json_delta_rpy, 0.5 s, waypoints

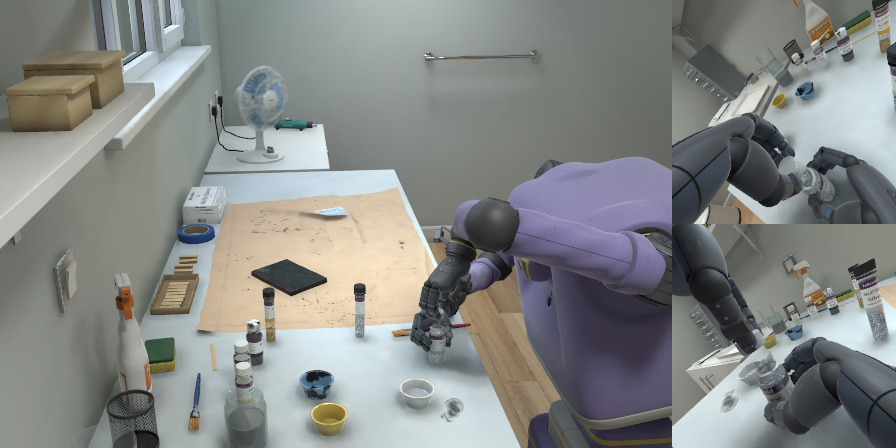R 449 29 45, -10 92 -37, 99 12 3, 27, tips 17 18 105, 26 60 106, 7 60 106. L 450 33 126, 1 0 -100, -68 -73 -1, 19, tips 17 -21 106, 26 -55 107, 7 -56 107. Camera 723 1364 828, -4 -93 -35, -100 5 -1

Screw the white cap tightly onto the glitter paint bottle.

{"right": {"position": {"x": 0.3, "y": 0.0, "z": -0.2}, "grip": 0.15, "thumb": {"thumb_x": 0.4, "thumb_y": 24.0, "thumb_z": -7.0}, "index": {"index_x": 0.0, "index_y": -16.8, "index_z": -6.9}, "middle": {"middle_x": 0.0, "middle_y": -9.8, "middle_z": -2.9}}, "left": {"position": {"x": -0.2, "y": -0.7, "z": -14.6}, "grip": 0.05, "thumb": {"thumb_x": 2.1, "thumb_y": -25.2, "thumb_z": -8.2}, "index": {"index_x": 0.0, "index_y": 16.5, "index_z": -7.2}, "middle": {"middle_x": 0.0, "middle_y": 9.5, "middle_z": -3.2}}}
